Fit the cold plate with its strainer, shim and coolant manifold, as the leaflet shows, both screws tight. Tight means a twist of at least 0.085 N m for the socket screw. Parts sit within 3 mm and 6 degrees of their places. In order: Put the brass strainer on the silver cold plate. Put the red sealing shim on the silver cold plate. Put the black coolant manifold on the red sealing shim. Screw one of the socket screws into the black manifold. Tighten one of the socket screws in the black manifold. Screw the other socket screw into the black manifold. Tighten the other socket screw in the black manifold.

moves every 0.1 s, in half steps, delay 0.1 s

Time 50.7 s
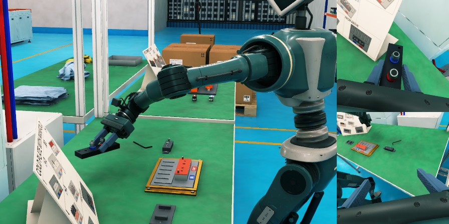C514 R590590751430557457448500585110e693585746 L443624601440557445432500574041e505562569

B500498501
B499495502
B499490504
L501496502 B499487506
B498483507
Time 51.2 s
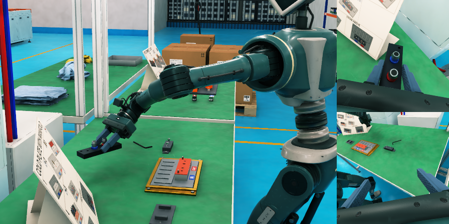C514 R591590753431557456447500585110e694585750 L446624601440557444432500573041e508562570

B498480509
B497476510
B497473512
B497470513
B497468514
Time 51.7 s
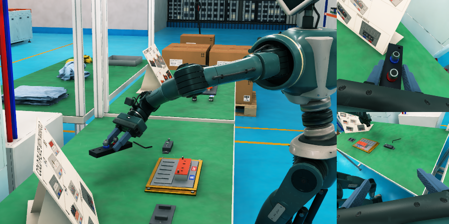C514 R596590762432557454443500582110e699585762 L457624604442557442429500570041e520562575

B497466514
B497464515
B497462517
B496461517
B496461517
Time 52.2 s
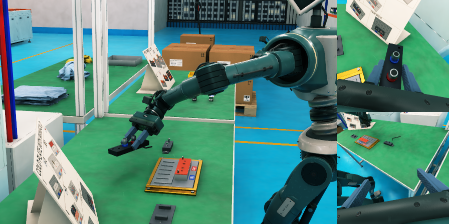C514 R602590774435557450439500579110e704585780 L472624609446557439425500566041e537562584

B496460517
B497460518
B497460518
B496461517
B496462516
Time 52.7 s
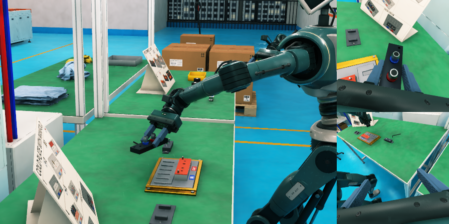C514 R607590788439557446434500575110e710585801 L488624615450557435421500561041e555562594

B496463516
B497465515
B497467514
B497470513
B497472512
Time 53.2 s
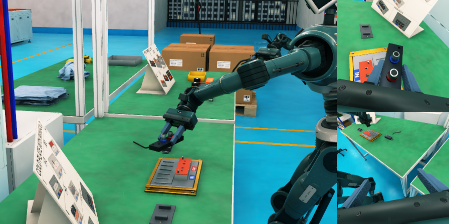C514 R612590801442557443430500571110e713585819 L502624621453557433418500557041e570562604

B498475511
B498478510
B498482508
B498486506
B499490504
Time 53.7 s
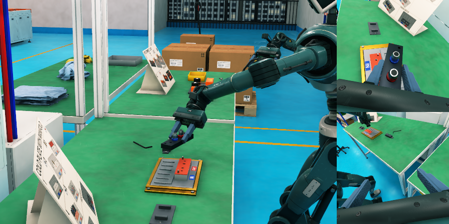C514 R614590808443557441428500569110e715585830 L511624625456557431416500554041e579562610

B500493503
hold
hold
hold
hold
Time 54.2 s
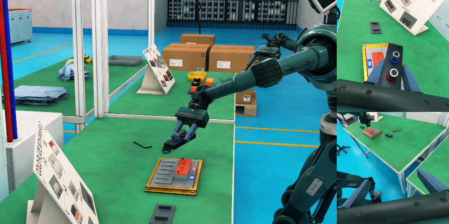C514 R614590809444557440427500569110e715585832 L512624626456557431416500554041e580562612

hold
L502500488500490500500
L504506474498480501500
L506512467498470501500
L507518469498464501500
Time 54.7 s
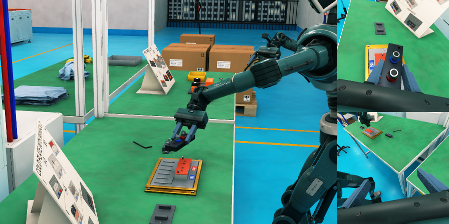C514 R614590809444557440427500569110e715585832 L513626621465557426409500542041e578563613

L508528473498460501500
L509540475498462501500
L507548482498472501500
L504548490500482500500
L503530497
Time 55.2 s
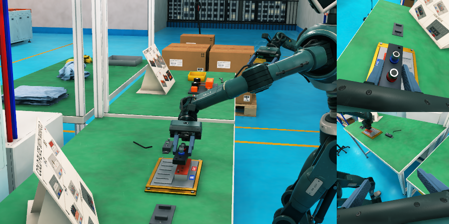C514 R614590809444557440427500569110e715585832 L514636616487556418401500515041e574570621

L502510499
hold
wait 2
L501498502498500501500
L503498503
L506500504497500499500
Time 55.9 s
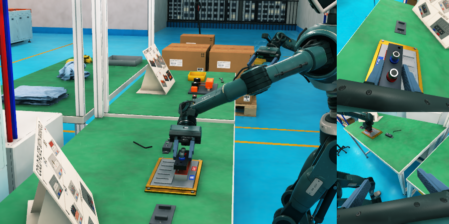C514 R614590809444557440427500569110e715585832 L514638616488556418401499514041e574570622

L505500502497500499500
L503502501
hold
L500504500
L500508500
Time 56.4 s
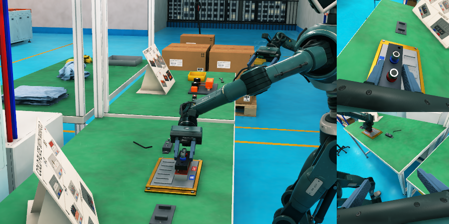C514 R614590809444557440427500569110e715585832 L515639616488555417401500514041e573571622

L501510502
L502510499
L502512499
L500508500
hold
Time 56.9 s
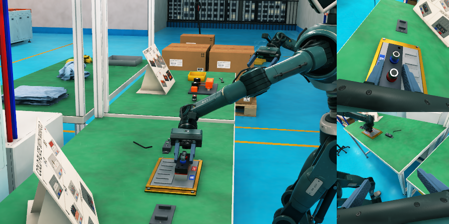C514 R614590809444557440427500569110e715585832 L515642616488555417401500514041e573572623

hold
L501498502500500500510
L500500500
L500500500
hold
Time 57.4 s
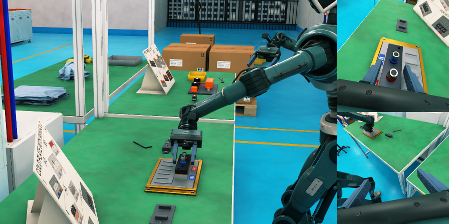C514 R614590810444557440427500569110e715585832 L515642616488555417401500514051e573572623

hold
hold
L500472500
L499442503
L495418519508500499500e504458479
L491414541516500497500e499456487
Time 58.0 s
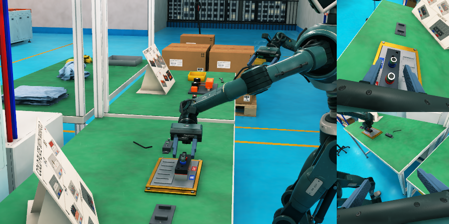C514 R614590809444557440427500569110e715585832 L515632618488557419401500515051e574568620

L486432565527500497500
L485462582534500494500
L482484592538500493500
L481496595541500494500
L481504595541500494500
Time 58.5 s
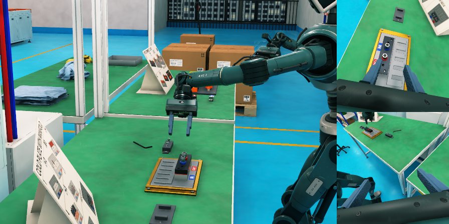C514 R614590810444557440427500569110e715585832 L511622638491579439401500515051e571563624

L483508594541500494500
L483514594538500493500
L482518597539500495500
L482524597539500495500
L483530594539500495500e488514538
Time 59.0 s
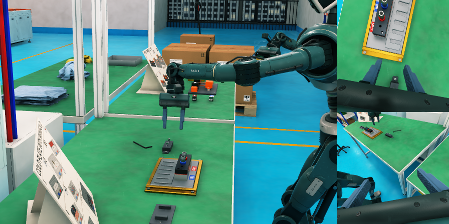C514 R614590810444557440427500569110e715585832 L506626663496596471401500515051e567566633

L483538594541500494500e486516543
L484544591539500495500
L488548570528500495500
L492546542516500497500
L496530517509500501500
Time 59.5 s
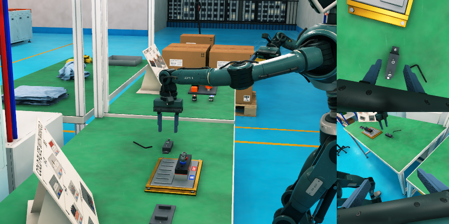C514 R614590810444557440427500569110e715585832 L502637683500600498401501515051e564571644

hold
L500500500
hold
L500502500500500500471
L500514500
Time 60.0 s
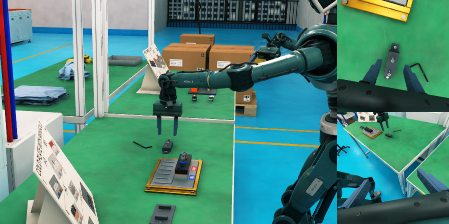C514 R614590810444557440427500569110e715585832 L502638684500600500401500515049e564572644

L500528500497500499500
L498536501
L498538501
L500532500
L500520500
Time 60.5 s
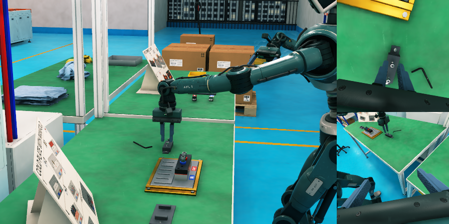C514 R614590810444557440427500569110e715585832 L501647684500600499401501515022e565576648

L500508500
hold
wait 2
L499500498500500500477
hold
L500500500
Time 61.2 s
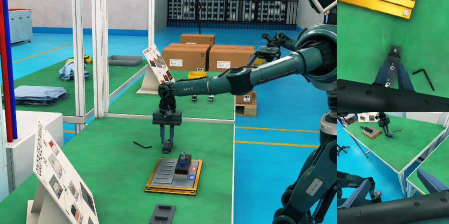C514 R614590810444557440427500569110e715585832 L501648684500600499401500515016e565576648

hold
hold
hold
L500494500
L500480500
L499462498
